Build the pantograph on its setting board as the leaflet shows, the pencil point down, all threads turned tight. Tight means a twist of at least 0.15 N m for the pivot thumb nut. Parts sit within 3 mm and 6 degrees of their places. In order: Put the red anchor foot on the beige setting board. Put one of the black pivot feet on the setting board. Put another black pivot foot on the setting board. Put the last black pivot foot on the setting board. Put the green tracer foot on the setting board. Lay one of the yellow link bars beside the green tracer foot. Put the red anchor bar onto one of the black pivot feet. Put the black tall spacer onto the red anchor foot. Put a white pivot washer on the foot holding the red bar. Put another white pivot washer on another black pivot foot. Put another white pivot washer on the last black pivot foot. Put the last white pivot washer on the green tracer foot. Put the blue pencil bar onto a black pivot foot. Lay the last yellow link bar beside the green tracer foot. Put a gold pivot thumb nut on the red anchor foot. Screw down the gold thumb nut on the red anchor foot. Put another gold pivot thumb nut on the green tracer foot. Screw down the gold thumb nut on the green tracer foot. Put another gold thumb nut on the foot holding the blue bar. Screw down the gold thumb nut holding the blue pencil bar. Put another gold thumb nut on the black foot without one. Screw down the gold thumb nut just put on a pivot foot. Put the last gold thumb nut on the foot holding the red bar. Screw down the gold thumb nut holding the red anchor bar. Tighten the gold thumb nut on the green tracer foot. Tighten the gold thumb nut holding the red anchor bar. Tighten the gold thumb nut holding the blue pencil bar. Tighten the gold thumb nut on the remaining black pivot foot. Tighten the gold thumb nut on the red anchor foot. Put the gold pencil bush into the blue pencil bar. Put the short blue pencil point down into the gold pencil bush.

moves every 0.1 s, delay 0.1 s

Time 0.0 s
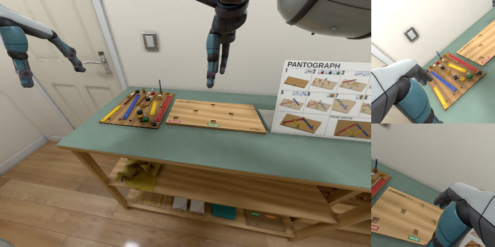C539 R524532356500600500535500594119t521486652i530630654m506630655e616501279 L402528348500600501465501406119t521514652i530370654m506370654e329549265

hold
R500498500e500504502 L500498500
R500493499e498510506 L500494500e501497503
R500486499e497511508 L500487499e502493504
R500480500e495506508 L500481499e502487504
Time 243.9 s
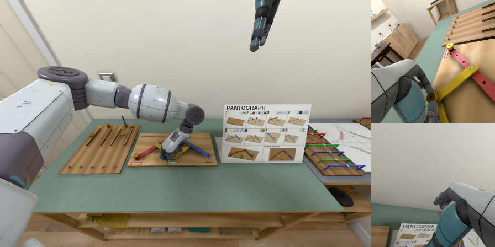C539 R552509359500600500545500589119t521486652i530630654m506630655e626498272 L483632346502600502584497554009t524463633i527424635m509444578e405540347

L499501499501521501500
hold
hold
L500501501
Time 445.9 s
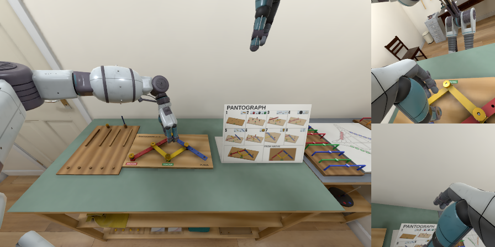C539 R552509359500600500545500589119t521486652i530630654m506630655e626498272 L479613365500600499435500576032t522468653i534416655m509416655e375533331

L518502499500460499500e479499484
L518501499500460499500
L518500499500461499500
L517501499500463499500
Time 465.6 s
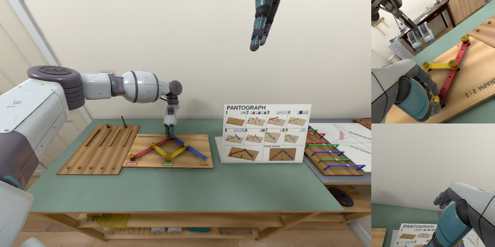C539 R552509359500600500545500589119t521486652i530630654m506630655e626498272 L477626385503600502508498600013t523458653i534423655m509426654e402539345

L500502500500528501500e519496507
L500502500500528501500
L500502500500527502500
L500502500501518502500
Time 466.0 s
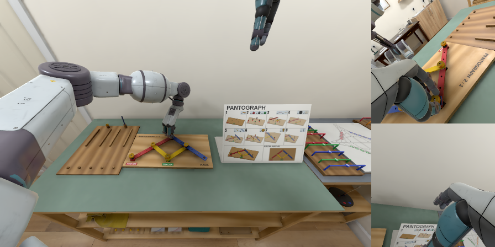C539 R552509359500600500545500589119t521486652i530630654m506630655e626498272 L478626384503600501544498590013t523458653i534422655m509427654e408538347

hold
hold
L499502501500510501500
L499502501499519500500t495478492m500506497e507496502
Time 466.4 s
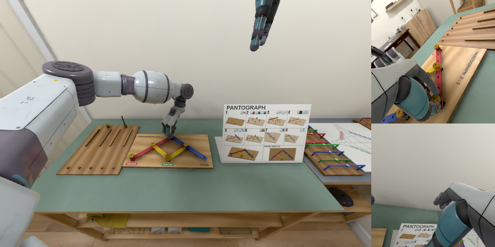C539 R552509359500600500545500589119t521486652i530630654m506630655e626498272 L478626384502600501553498585012t524457653i534422655m509427654e409537348

L499502501499524501500
L500502501500524501500
L499502500500524501500e505493501
L499502500500523501500
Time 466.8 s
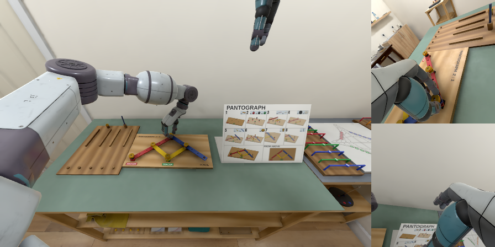C539 R552509359500600500545500589119t521486652i530630654m506630655e626498272 L478626384502600499577499564012t525457652i534421655m508428654e411535348

L499502501500515501500t493479492i497517494
L499502501501507501500
hold
hold
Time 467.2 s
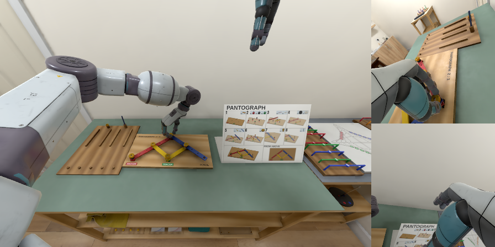C539 R552509359500600500545500589119t521486652i530630654m506630655e626498272 L478626384502600499584499553012t525457652i534421655m508428654e412534349

Lt495485495i498513496m500504498
L498502501500500500500t498495499i500505499m500501500
Lt500501500i500499500m500499500
hold
Lt499500500i500499500m500498500
